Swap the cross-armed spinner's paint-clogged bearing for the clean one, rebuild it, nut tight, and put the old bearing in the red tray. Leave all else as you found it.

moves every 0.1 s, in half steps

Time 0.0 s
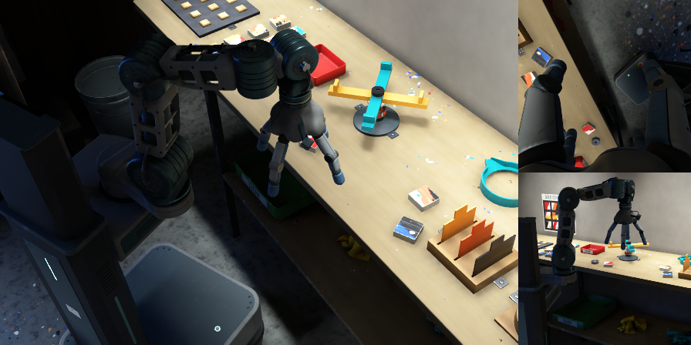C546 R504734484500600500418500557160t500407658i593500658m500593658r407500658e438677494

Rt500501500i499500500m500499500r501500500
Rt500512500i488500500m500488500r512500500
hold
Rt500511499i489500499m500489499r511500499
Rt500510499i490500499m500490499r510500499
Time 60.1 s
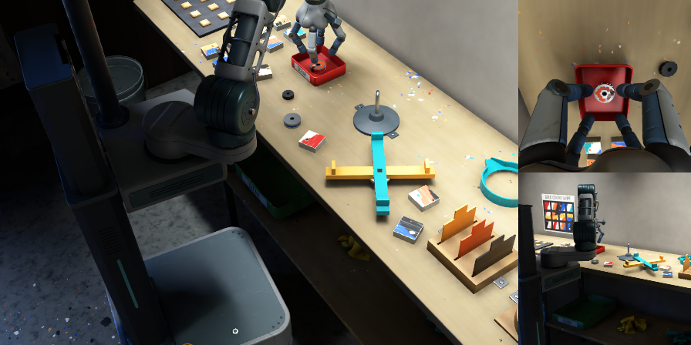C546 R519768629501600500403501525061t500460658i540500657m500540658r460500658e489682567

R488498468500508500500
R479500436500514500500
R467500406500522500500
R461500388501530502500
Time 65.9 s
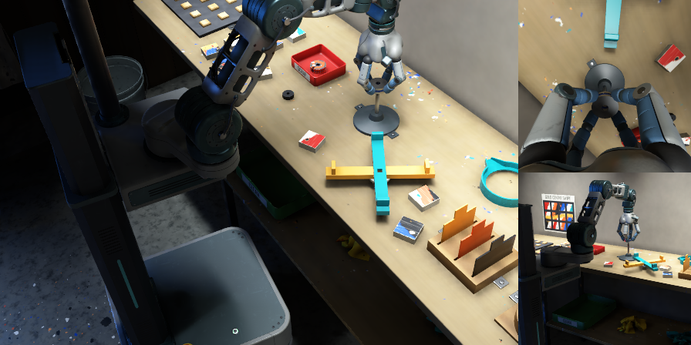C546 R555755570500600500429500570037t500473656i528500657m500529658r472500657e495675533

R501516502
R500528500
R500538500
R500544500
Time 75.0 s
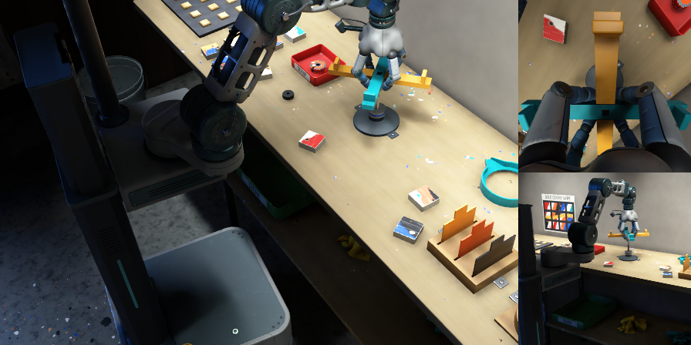C546 R555751570500600501589499545044t500468656i532500657m500532657r469500657e494672533

R500506500
R500512500
R500520500t500516494m500471485r529500485
R500526500e504514500
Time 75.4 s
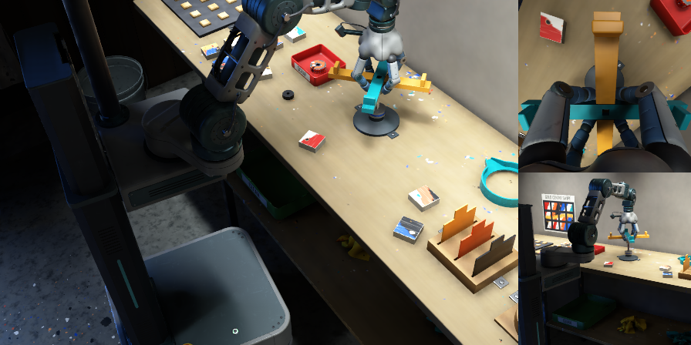C546 R555754571500600500589500546044t500468656i532500657m500532657r469500657e495673533

R500528500
R499528498
R500530500
R500530500
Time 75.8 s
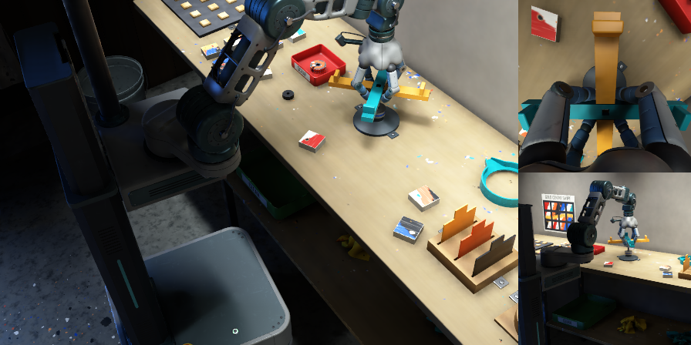C546 R555761570500600500589500545044t500468656i532500657m500531657r469500657e496675533

R500530500
R500526500
R498520501
R500514500
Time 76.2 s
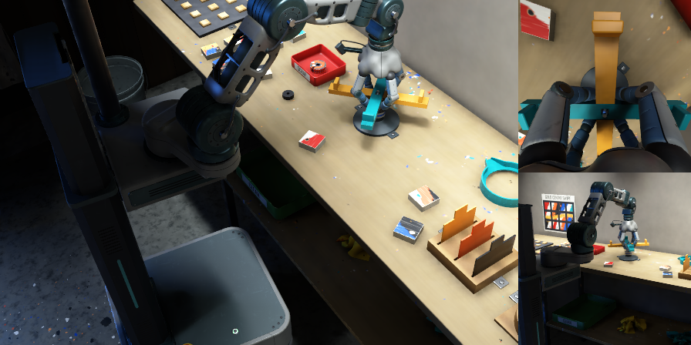C546 R555767571500600500589500546044t500468656i532500657m500531657r469500657e497677534

R500506500
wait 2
R500500500t500512496i477500490m500478490r522500490
Rt500504499i492500497m500492497r508500497
Rt500499500i501500500m500501500r499500500
R500498500t500497500i503500500m500503500r497500500
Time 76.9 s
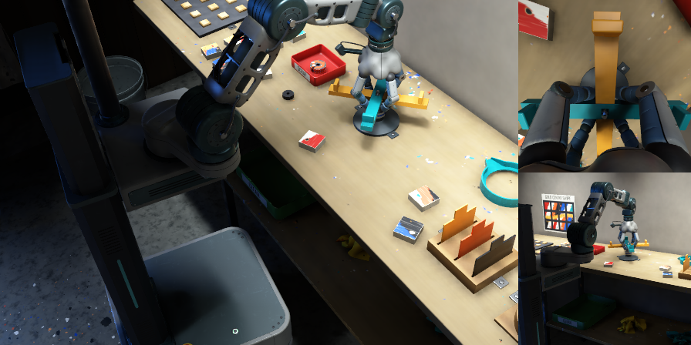C546 R555767571500600501589499545048t500467657i534500657m500533657r467500657e497677534

R500484500t500495500i505500500m500505500r495500500
R500462500t500493500i506500500m500507500r492500500
R500434500t500495500r494500500
R498418501m500503500
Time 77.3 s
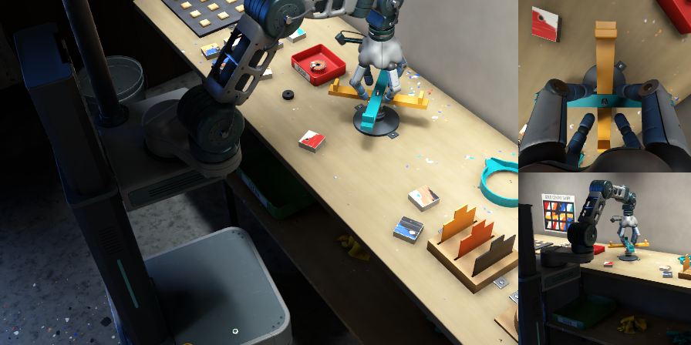C546 R555759571500600501589499545060t500460657i539500657m500539657r461500658e495675533

R499432498t500500501i501500500r499500500
R497460499
R490484506498492501500
R474494515500482500500
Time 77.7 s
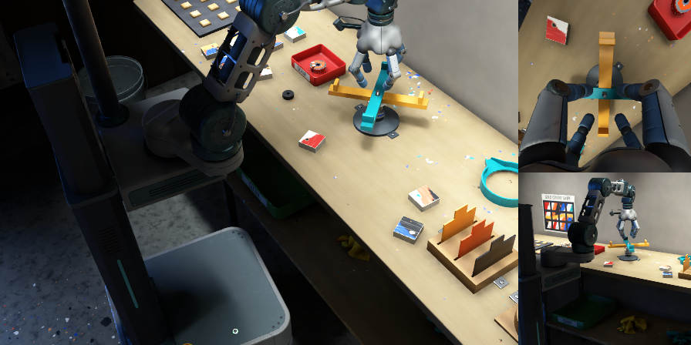C546 R553749571500600500587500549061t500460658i540500657m500540657r460500658e493672533

R449500527500466500500
R427500537500450500500
R411500549500434500500e452488500
R399500553500424500500
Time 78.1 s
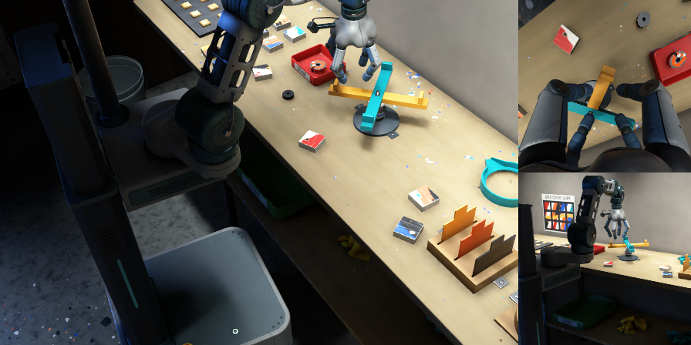C546 R540749579501600501566499575061t500460658i540500657m500540657r460500658e485669533

R395500554498420501500
R397500554498420501500
R397502554500420500500
R396508553500420500500
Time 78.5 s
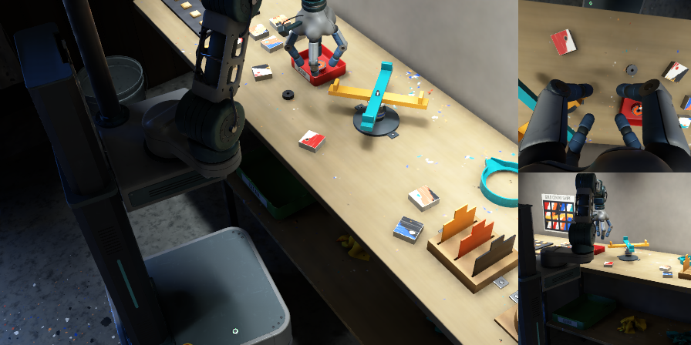C546 R517749590501600500513500599061t500460658i540500657m500540657r460500658e475665534

R404526550498428501500
R418548545499440503500
R440568532501460502500
R463576519501476502500
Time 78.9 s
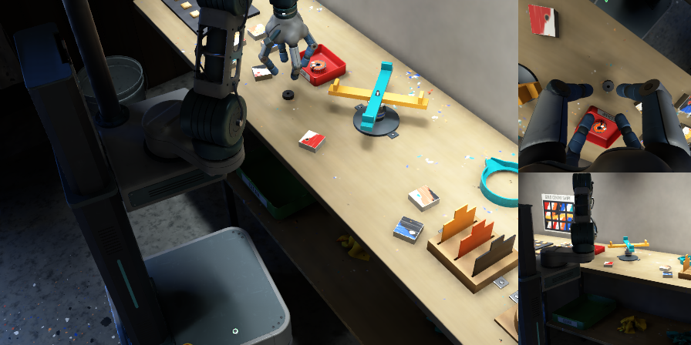C546 R500759599501600500469500595061t500460658i540500657m500540657r460500658e472665539

R484562509500488500500e501520525
R497540502
R499518498
hold
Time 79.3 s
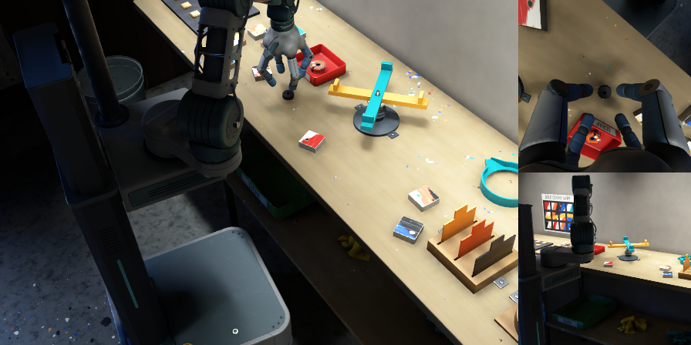C546 R498769601501600500464500593061t500460658i540500657m500540657r460500658e472668543

hold
hold
R502510499
R502526499
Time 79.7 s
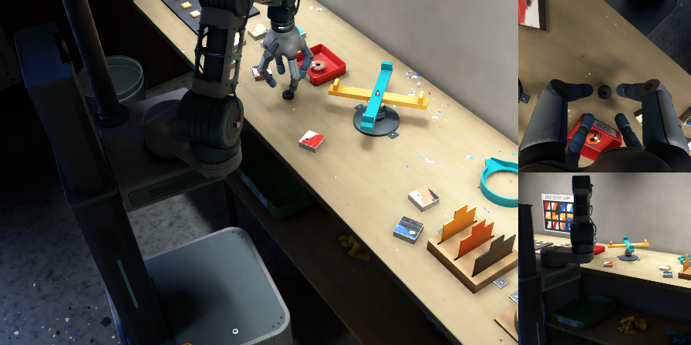C546 R498770600501600500464500593061t500460658i540500657m500540657r460500658e472668543

R500546500
R500558500
R500552500
R500534500
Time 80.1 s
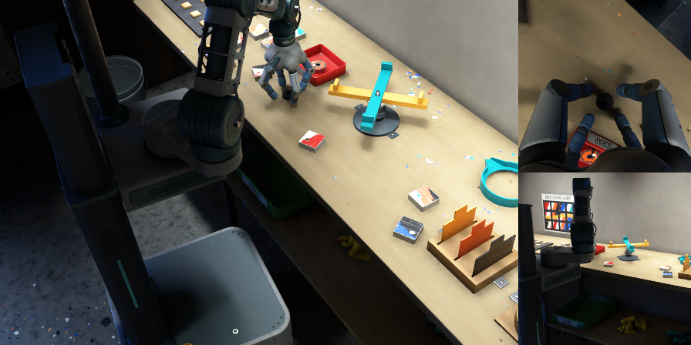C546 R498781601501600500464500593061t500460658i540500657m500540657r460500658e474672547

R499516498
hold
R500500500
hold
Rt500507500i494500500m500494500r506500500
Rt500513500i488500500m500488500r512500500
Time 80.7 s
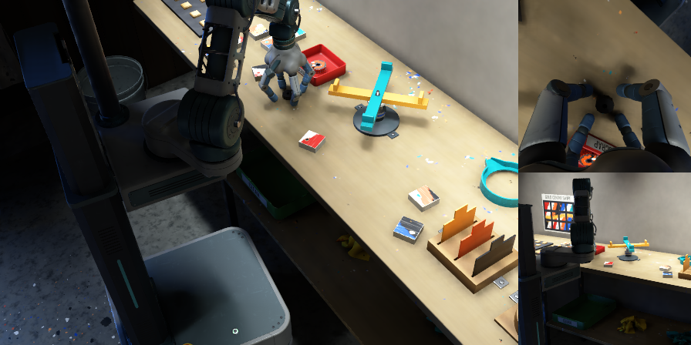C546 R498782601501600500464500593059t500461658i539500657m500539657r461500658e475672548

Rt500513500i488500500m500488500r512500500
Rt500513500i488500500m500488500r512500500
Rt500513500i488500500m500488500r512500500
Rt500511500i488500500m500488500r512500500
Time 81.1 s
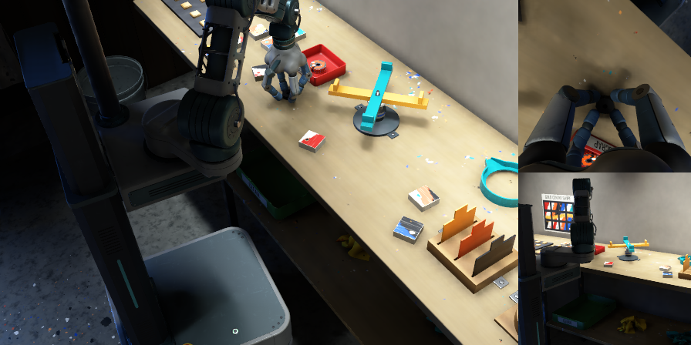C546 R498782601501600500464500593028t500478658i525500658m500525658r475500658e475672548

Rt500502499i494500500m500497500r506500500
Rt500512493i484500491m500481490r516500491
Rt500523485i469500479m500466477r532500478
Rt500530479i459500467m500456466r541500467
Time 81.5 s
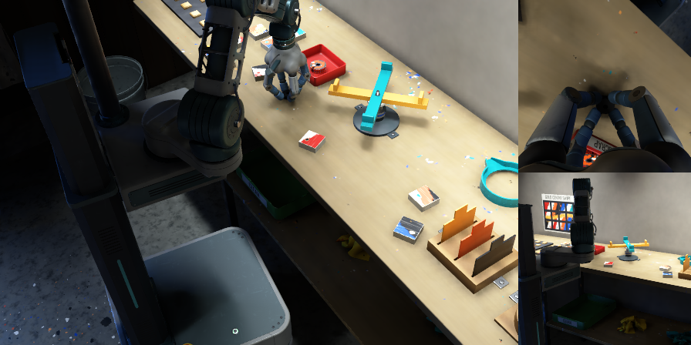C546 R498782601501600500464500593024t500480657i522500657m500523658r478500657e475672548

R500498500i460500469r540500469
R500482500t500528482
R500462500i461500470
R500430500
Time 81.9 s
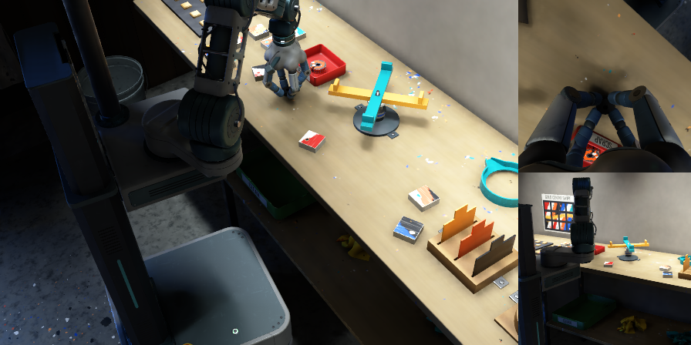C546 R498778600501600500464500593023t500481656i521500657m500523658r479500657e474671547

R502404499
R510390494500492500500
R526392485498482501500
R551416473498466501500
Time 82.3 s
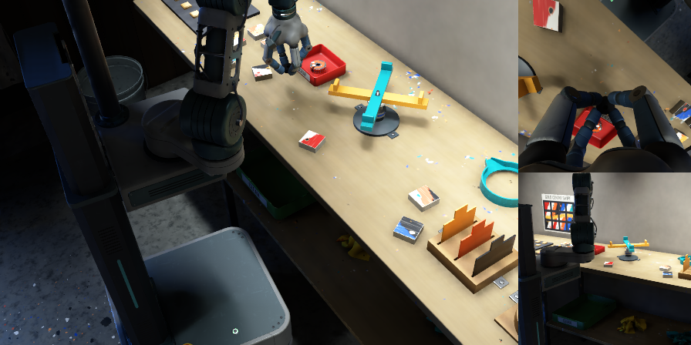C546 R500756599501600500458500591023t500481656i521500657m500523657r479500657e472664538

R575446462498450501500
R593474453500434500500e523508484
R602490448500426500500
R603498446499422498500
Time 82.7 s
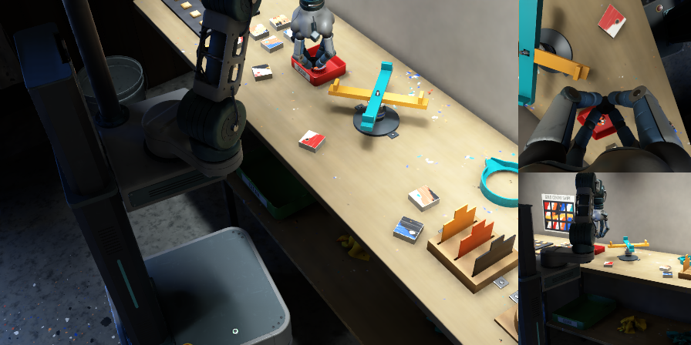C546 R518749589500600501423499564023t500481656i521500657m500523657r479500657e476665534

R604500447499420498500
R603502446499420498500
R603502446499420498500
R596500450499428498500
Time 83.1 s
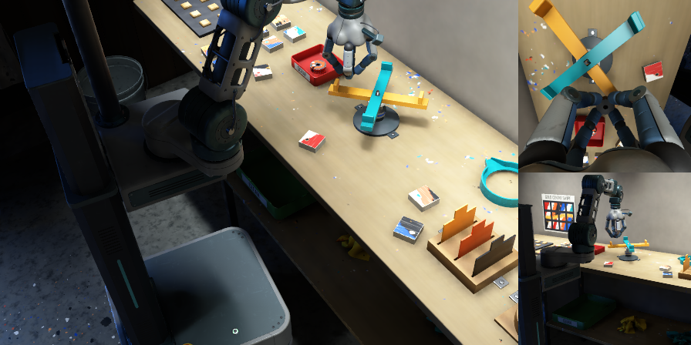C546 R540749578500600500401500510023t500481656i521500657m500523657r479500657e486668533

R584502458499440498500
R561514470501458497500t500527483i461501470m500457466r539501470
R537526481501474497500
R517530493
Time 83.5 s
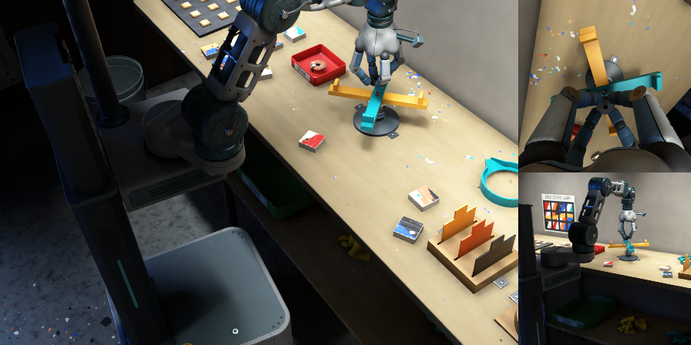C546 R553751571500600500402500479023t500481656i521500657m500523657r479500657e494672533

R506530499e507516500
R500518500
R497506499500500500500
hold
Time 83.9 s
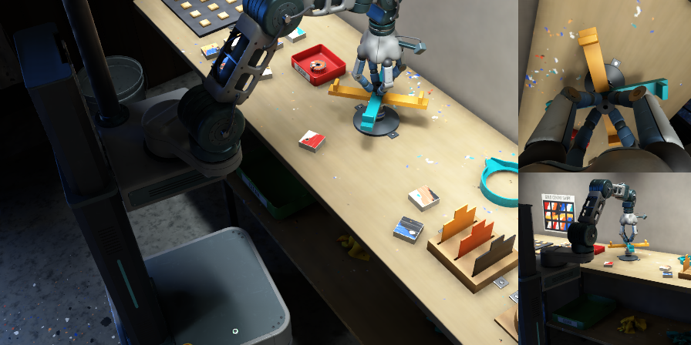C546 R555756570500600500403500476023t500481656i521500657m500523657r479500657e495674533

hold
R503500501
R503502501
R503506501
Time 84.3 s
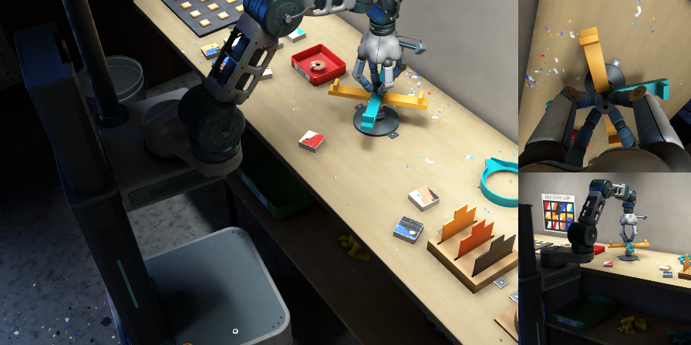C546 R555756571500600500403500476023t500481656i521500657m500523657r479500657e495674533

R501508502
R500510500
R500508500
R500506500
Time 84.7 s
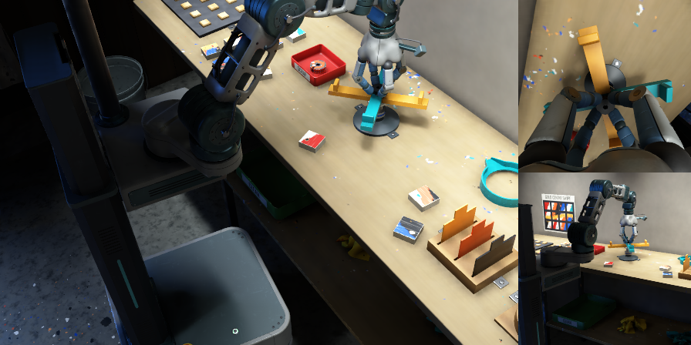C546 R555758571500600500403500476023t500481656i521500657m500523657r479500657e496675534

hold
Rt500526484i461501471r539501471
hold
hold
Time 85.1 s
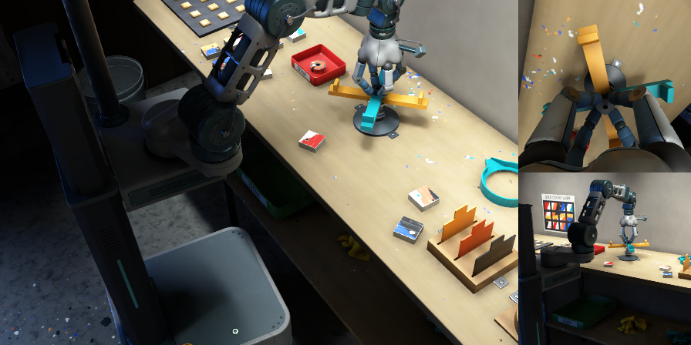C546 R555758571500600500403500476023t500481656i521500657m500522657r479500657e496675534

R500500500499506498500
R500502500499514498500
R500502500502536499500i461501470m500457466r539501470
R502502499502558499500i461501470r539501470
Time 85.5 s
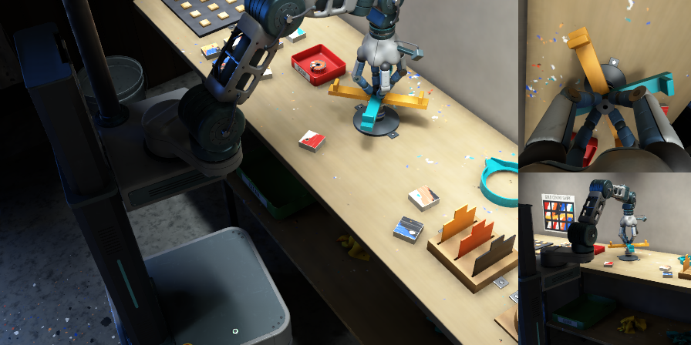C546 R555758571500600501400500495023t500481656i521500656m500522657r479500657e496674534

R502502499500586500500i461501470r539501470
R501502497500608500500i461501470r539501470
R499502498500618500500i461501471r539501471
R499502498500618500500e500502500
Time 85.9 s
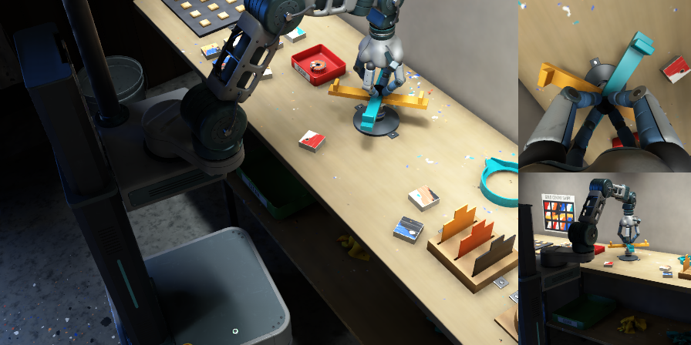C546 R555758570500600501419500558023t500481656i521500656m500522657r479500657e496673534

R500502500500618500500i461501471r539501471
R499502498500620500500i461501471r539501471
R500502500500620500500i461501471r539501471
R500502500500620500500i461501471r539501471
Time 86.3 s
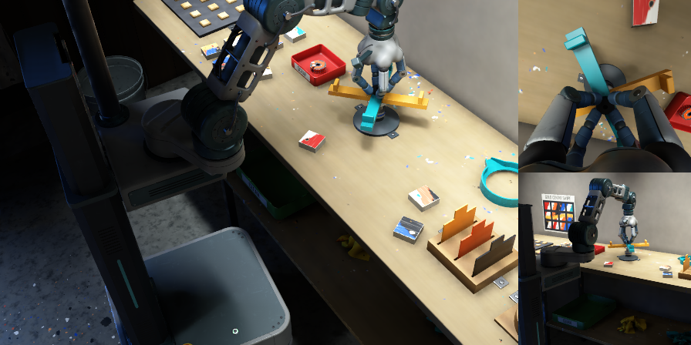C546 R555758570501600501503499600023t500481656i521500656m500522657r479500656e495673534

R500502500500620500500i461501471r539501471
R500500500501620502500i461501471r539501471e499500498
R500500500501620502500i461501471r539501471
R500500500500618500500i461501471r539501471
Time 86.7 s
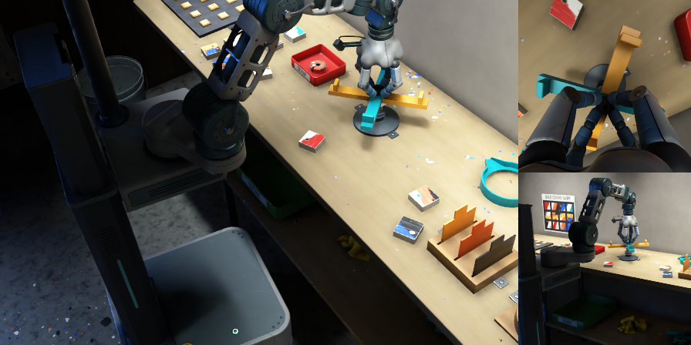C546 R554758570501600501572499569023t500481656i521500656m500522657r479500656e495672534

R501500502500618500500i461501471r539501471
R501500502501620502500i461501471r539501471e503502501
R501500502501620502500i461501471r539501471
R501500502500620500500i461501471r539501471
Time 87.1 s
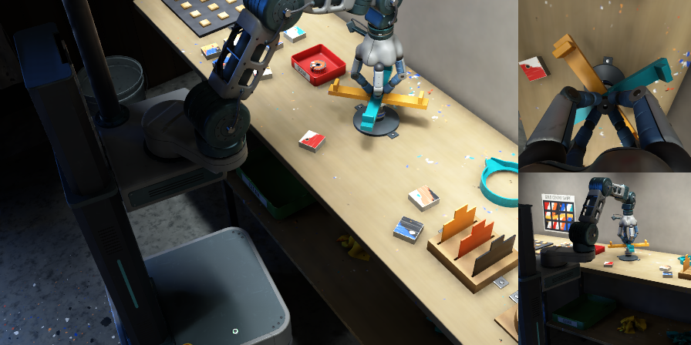C546 R554759571500600500598500478023t500481656i521500656m500522657r479500657e495672535

R501500502500620500500i461501471r539501471
R501500502503618501500i461501471r539501471
R503500501503618501500t500526485i461501471r539501471e504500500
R503500501500620500500i461501471r539501471
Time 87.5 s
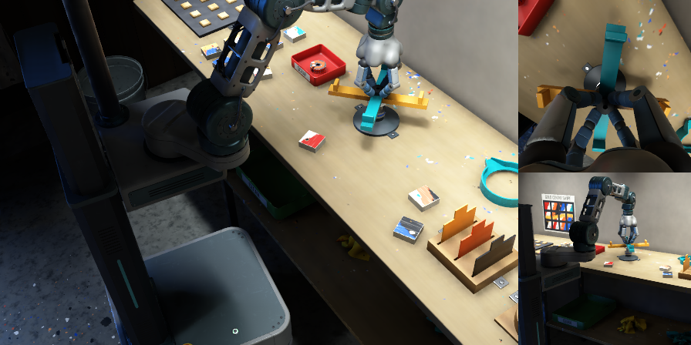C546 R554759571500600500546500411023t500481657i521500656m500522657r479500657e496671535

R503500501500620500500i461501471r539501471
R503500501502620499500i461501470r539501470
R502500499502620499500i461501470m500457465r539501470e501502497
R502500499502616499500i461501470r539501470
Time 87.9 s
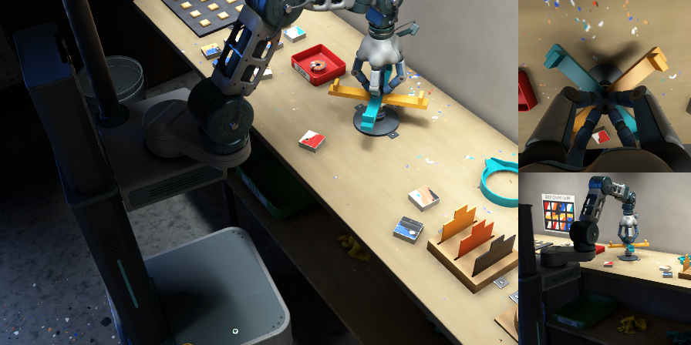C546 R555759571500600500460500408023t500481657i521500656m500522657r479500656e496670536

R502500499502594499500i461501470r539501470
R502500499500568500500i461501471r539501471
R502500499500538500500i461501471r539501471
Ri461501471r539501471
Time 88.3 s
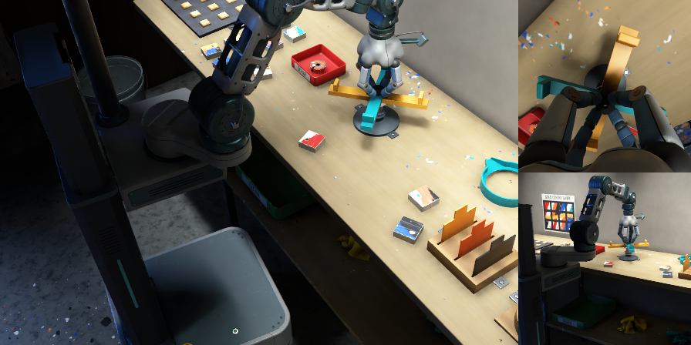C546 R555759571500600500426500433023t500481657i521500656m500522657r479500656e496670536

Ri461501471r539501471
Ri461501471r539501471
Rt500520489i469501480m500465477r531501480
R500500500500498500500t500507497i489500495m500487494r511500495
R500500500500494500500t500499500i501500500m500501500r499500500
R500500500500488500500t500497500i503500500m500503500r497500500
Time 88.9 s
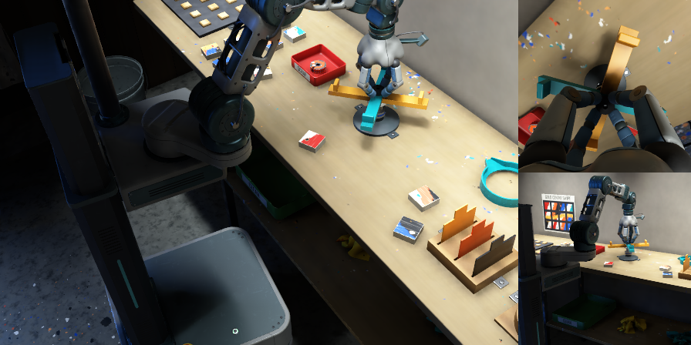C546 R555759571500600500427500432025t500479657i522500657m500524657r478500657e496670536

R500500500500476500500t500495500i505500500m500504500r495500500
R500500500500456500500t500492500i507500500m500506500r493500500
R500500500500432500500i505500500
R500500500500408500500m500502500r497500500
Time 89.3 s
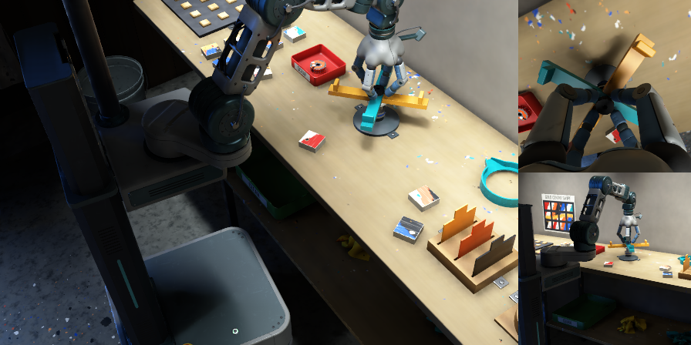C546 R555759571500600500445500416036t500473657i528500657m500528657r472500657e496670536

R500500500500390500500
R500500500499382498500
R500500500499380498500e497508495
R500498500500380500500
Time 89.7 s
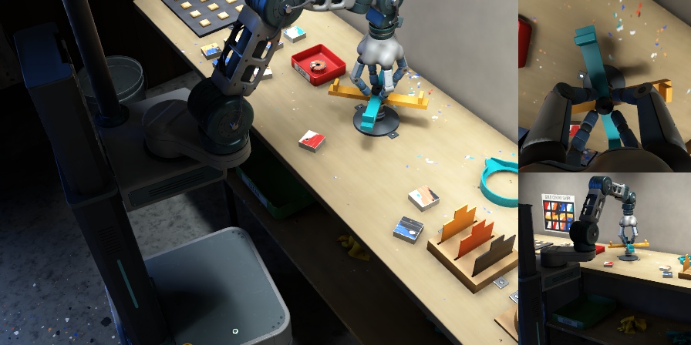C546 R555759571501600500533500406040t500470657i529500657m500530657r470500657e496671536

R499500498500380500500
R500500500500380500500
R498500501498380501500
R500498500498382501500
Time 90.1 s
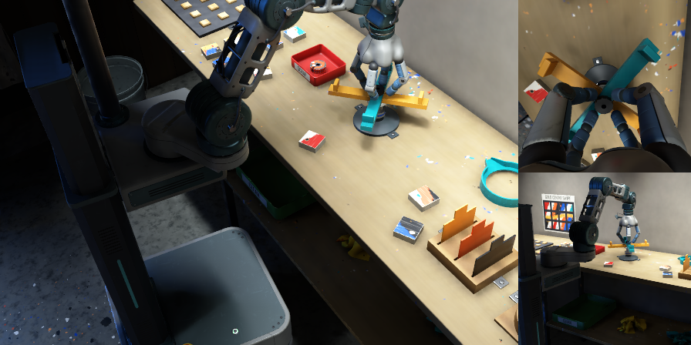C546 R555758571500600500594500466040t500470657i529500657m500529657r470500657e496671535

R500500500500382500500e500508496
R500500500500380500500
R499500498499380498500
R501498502499380498500
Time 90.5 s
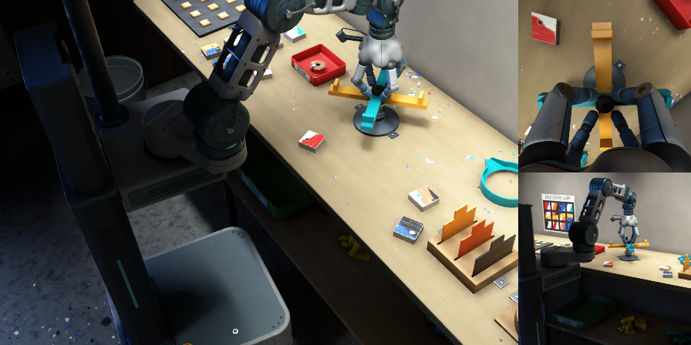C546 R555758571500600500591500541040t500470657i529500657m500529657r470500657e496672535

R500500500500380500500
R500500500500380500500e500508496
R500500500500380500500
R497498499499380498500
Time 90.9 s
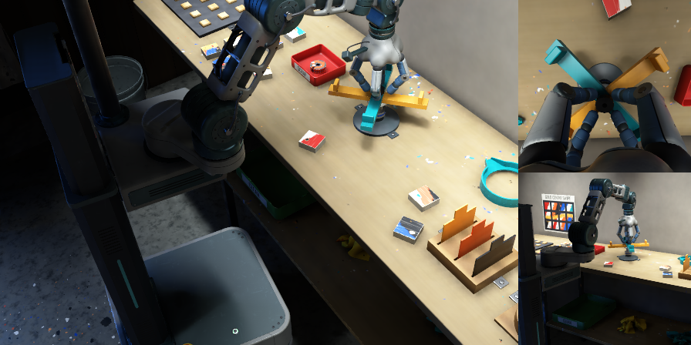C546 R555758571500600501515499599040t500470657i529500657m500529657r470500657e496673534

R500500500499380498500
R500500500498382501500
R500500500498382501500
R500500500499380498500e496504498
